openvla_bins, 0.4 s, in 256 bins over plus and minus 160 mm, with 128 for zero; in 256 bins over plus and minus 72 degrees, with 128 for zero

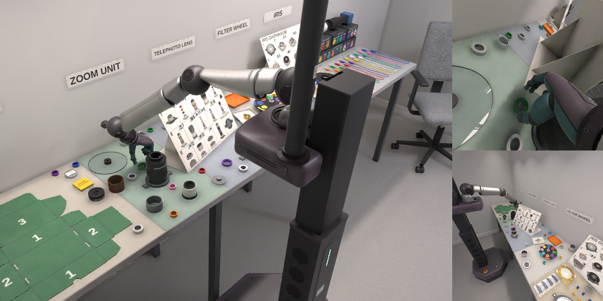R -347 28 1712, -3 82 57, 55 -46 69, 55, tips 15 12 124, 23 82 125, 6 82 125, -10 40 66, -22 39 60. Base. Camera 1056, 3 -82 -57

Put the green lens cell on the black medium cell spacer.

131 137 129 128 128 128 146 128 128 128 128 128 128 128 128 128 128 128 128 128 128 128 128 128 128
